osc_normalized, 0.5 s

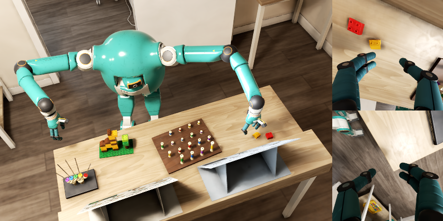R 431 -369 914, 1 0 -100, 99 -15 1, 52, tips 0 -35 145, 12 34 146, -12 34 146. L 414 659 839, 0 1 -100, 57 -82 -1, 52, tips 0 35 145, 12 -34 147, -12 -34 146. Base. Camera 1427 280 2362, -61 -4 -79, 1 100 -6

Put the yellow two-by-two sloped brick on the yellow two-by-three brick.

[0.000, 0.000, 0.000, 0.000, 0.000, 0.000, 0.17, 0.000, 0.000, 0.000, 0.000, 0.000, 0.000, 0.000, 0.000, 0.000, -0.013, 0.248, -0.121, 0.001, -0.001, 0.028, 0.17, 0.000, 0.000, 0.000, 0.000, 0.000, 0.000, 0.000, 0.000, 0.000, 0.000, 0.000, 0.000]
